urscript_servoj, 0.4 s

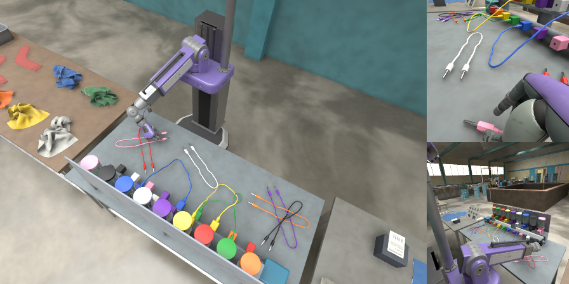R joints 11 70 74 44 -84 -60, 528 53 48, -47 31 -83, 63 77 -8, 9, tips 15 28 122, 15 67 123, 7 37 87, -8 32 78, -18 32 71. Torso joints 704. Base. Camera 1132 762 1309, -50 -26 -83, -53 84 6
servoj([0.1991, 1.2222, 0.074, 0.7745, -1.4576, -1.0469])
rq_move(230)
set_thumb([0.015, 0.028, 0.122])
set_index([0.015, 0.067, 0.123])
set_middle([0.007, 0.037, 0.087])
set_ring([-0.008, 0.032, 0.078])
set_little([-0.018, 0.032, 0.071])
set_torso([0.704])
set_base([0.000, 0.000, 0.0000])

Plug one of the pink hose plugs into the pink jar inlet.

servoj([0.1761, 1.1663, 0.084, 0.7739, -1.4359, -1.1055])
set_thumb([0.015, 0.027, 0.122])
set_index([0.015, 0.068, 0.123])
set_middle([0.007, 0.037, 0.086])
set_ring([-0.008, 0.031, 0.078])
set_little([-0.018, 0.032, 0.070])
